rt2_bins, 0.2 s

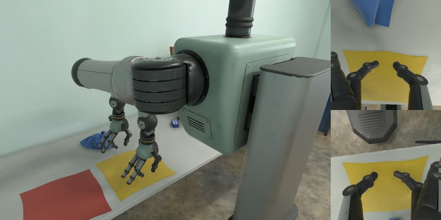R 334 91 70, 0 2 -100, 5 100 2, 36, tips 0 -28 145, 23 100 131, 0 26 146, -23 100 131. L 592 74 66, -1 1 -100, -5 -100 -1, 32, tips 0 26 145, 23 -102 129, 0 -24 147, -23 -102 130. Base. Camera -281 518 684, 70 -59 -41, -64 -77 2

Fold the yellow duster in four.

0 128 127 115 130 128 129 193 128 130 128 128 128 128 128 126 128 128 128 128 129 128 116 130 128 129 194 128 129 128 128 127 128 128 127 128 128 128 128 128 128 128
